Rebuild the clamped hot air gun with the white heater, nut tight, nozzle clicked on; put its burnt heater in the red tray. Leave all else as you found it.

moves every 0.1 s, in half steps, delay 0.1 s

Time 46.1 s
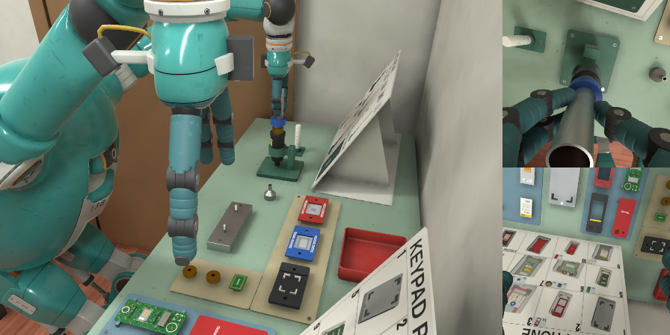C529 R488549327500600500509500600126t500425646i512574647m488574647e455521387 L516593491501600502485502401012t500513644i512483646m488483646e473543550

L500468500
L500474500
L500484500
hold
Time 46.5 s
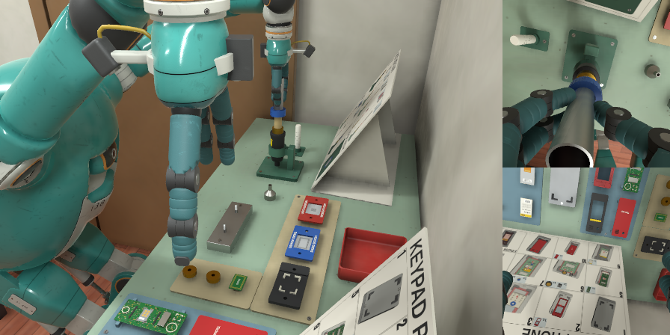C529 R488549327500600500509500600126t500425646i512574647m488574647e455521387 L516587491501600502485502401012t500513644i512483646m488483646e472541549

hold
hold
L500494496506500498500
L498488494508500498500
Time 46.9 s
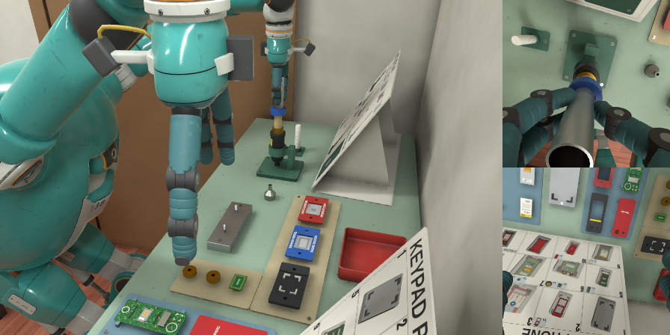C529 R488549327500600500509500600126t500425646i512574647m488574647e455521387 L516587491501600503485503401012t500513644i512483646m488483646e472541549

L498486492506500498500
Le498488492
L502496498
L504498502
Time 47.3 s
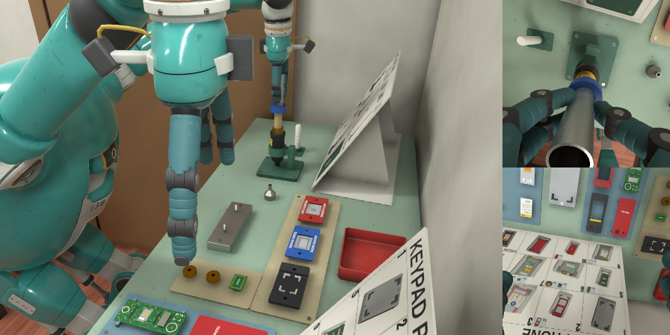C529 R488549327500600500509500600126t500425646i512574647m488574647e455521387 L516584490502600507485507401012t500513644i512483646m488483646e473539546

L502498504
L500498506t500476487i500522490
L496498504
L494498500
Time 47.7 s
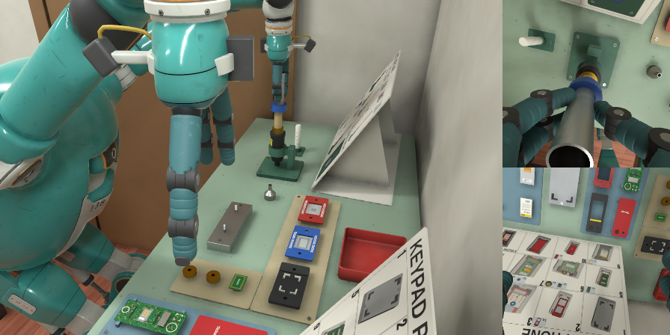C529 R488549327500600500509500600126t500425646i512574647m488574647e455521387 L516584491502600507485507401012t500513644i512483646m488483646e472539547

L496498496
L498498494
L502492498
L504486502
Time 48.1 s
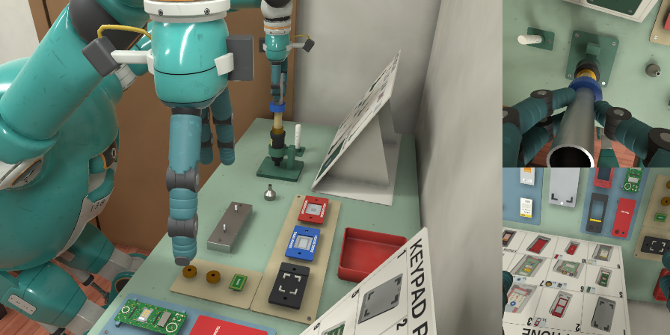C529 R488549327500600500509500600126t500425646i512574647m488574647e455521387 L515584490502600507485507401012t500513644i512483646m488483646e472538547

L502480502
L500476500
L496474500
L492476502
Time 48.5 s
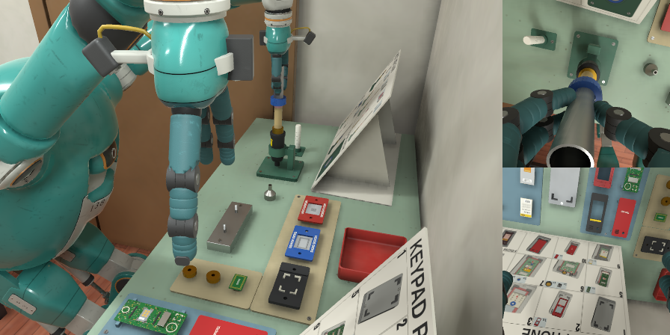C529 R488549327500600500509500600126t500425646i512574647m488574647e455521387 L516579490502600507485507401012t500513644i512483646m488483646e472537546

L480480504
L472486504
L474492504
L480496502
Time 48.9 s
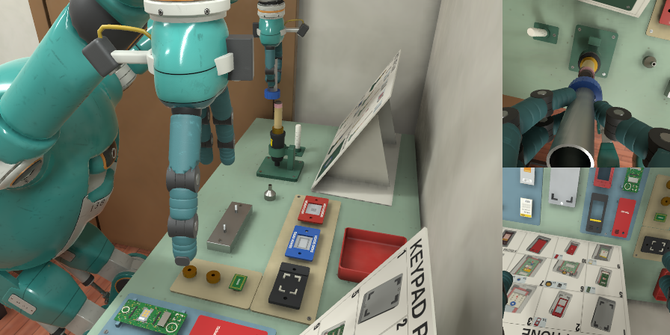C529 R488549327500600500509500600126t500425646i512574647m488574647e455521387 L511575491502600506485507401012t500513644i512483646m488483646e470536547

hold
L498500500
hold
hold
L492492490500502500500
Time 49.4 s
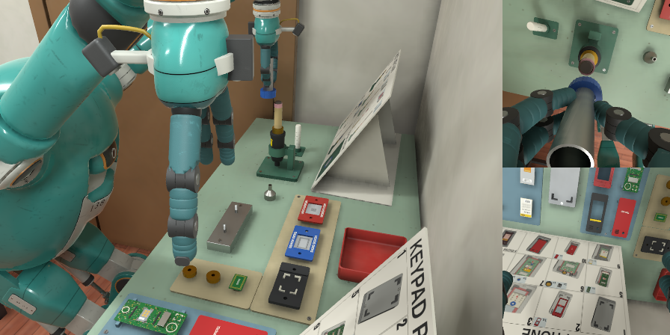C529 R488549327500600500509500600126t500425646i512574647m488574647e455521387 L509575491502600507485507401012t500513644i512483646m488483646e469535548

L482486474500506500500
L468492450500510500500
L458508432500512500500e506486464
L454536426500514500500e510492464
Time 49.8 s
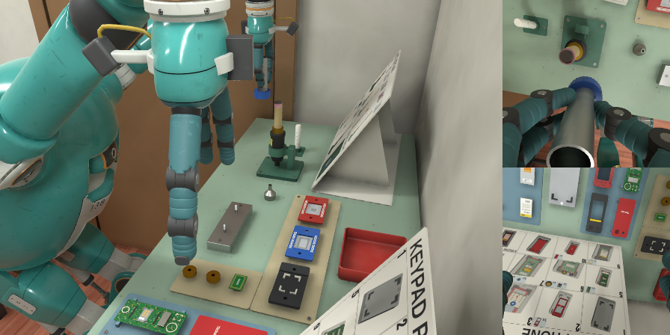C529 R488549327500600500509500600126t500425646i512574647m488574647e455521387 L504574484502600506480507402012t500513644i512483646m488483646e470534545

L456560430500514502500
L464580444500514502500
L474594458500514500500
L480602470498516500500
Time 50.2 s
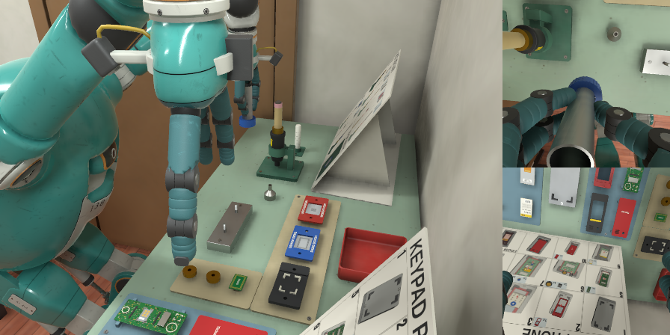C529 R488549327500600500509500600126t500425646i512574647m488574647e455521387 L496588470503600507470507405012t500513644i512483646m488483646e473535538

L486606478498516500500e522536490
L492608486500514502500e522538490
L494604490500514502500
L496594494498514500500
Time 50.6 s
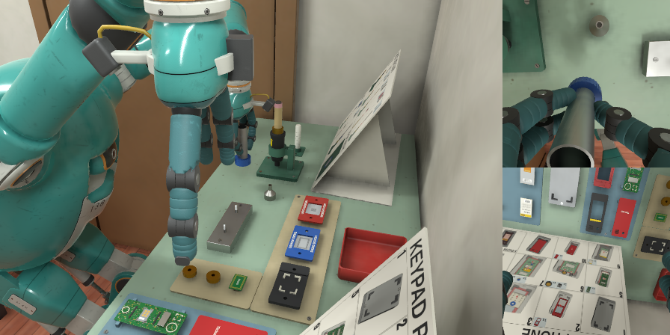C529 R488549327500600500509500600126t500425646i512574647m488574647e455521387 L493611466503600507460507409012t500513645i512483646m488483646e479543535

L498580498498512500500
L500558500
L500540500t500477488
L500526500
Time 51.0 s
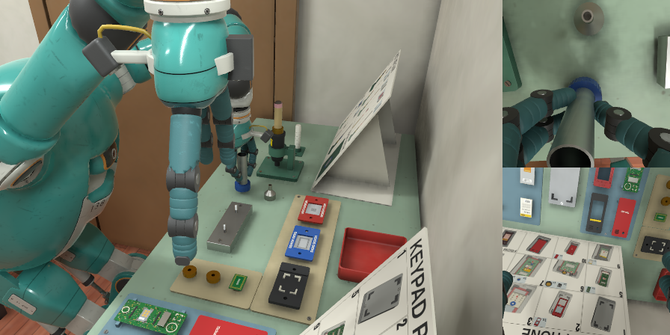C529 R488549327500600500509500600126t500425646i512574647m488574647e455521387 L493626465503600506454506412012t500513645i512483646m488483646e482551534

L500518500500502500500
L500510500
hold
hold
Lt500488495i500512496m500511496
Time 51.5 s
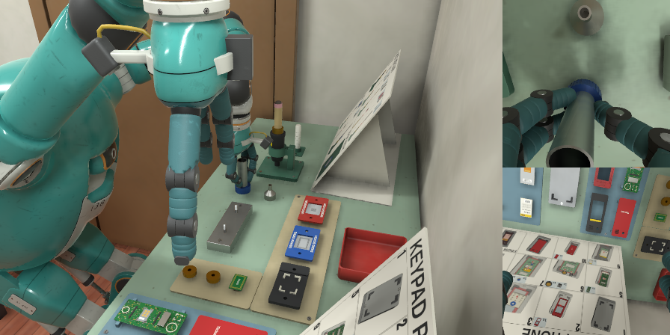C529 R488549327500600500509500600126t500425646i512574647m488574647e455521387 L493629465503600505453506412012t500513645i512483646m488483646e483554534

L500502500500502500500t500501500i500501500m500501500
Lt500501500i500499500m500499500
L500500500t500502500i500497500m500497500
L500490500t500503500i500497500m500497500
L500474500t500510500i500492500m500492500e494482500
